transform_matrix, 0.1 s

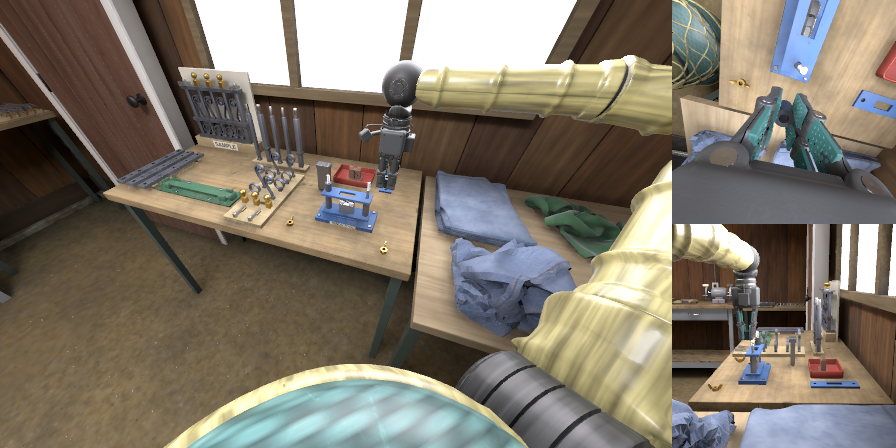R 587 -365 180, 0 0 -100, 76 -65 0, 17. Base. Head -21 42. Camera 128 -31 514, 69 -27 -67, -37 -93 0
matrix: 0.649 0.761 -0.002 0.587 0.761 -0.649 -0.004 -0.365 -0.004 0.001 -1.000 0.180; gripper: 0.017
base: 0.000 0.000 0.000
head: -0.375 0.739

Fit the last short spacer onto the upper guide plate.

matrix: 0.649 0.760 0.004 0.618 0.761 -0.649 -0.001 -0.340 0.001 0.004 -1.000 0.193; gripper: 0.008
